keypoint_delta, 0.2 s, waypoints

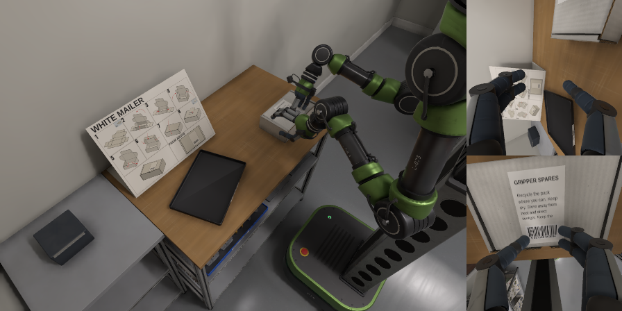R 278 831 891, -3 100 3, 65 0 76, 45, tips 0 -32 145, 12 30 147, -12 30 147. L 176 764 739, -65 50 57, 37 87 -33, 60, tips 0 39 145, 12 -38 147, -12 -37 147. Base. Camera 929, 1 79 61, 100 -1 0

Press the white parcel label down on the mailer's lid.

R536453520461493491485501523t500492500i500509500m500509500 L500500500502503499499495501t500500500i500500500m500500500 B500500500
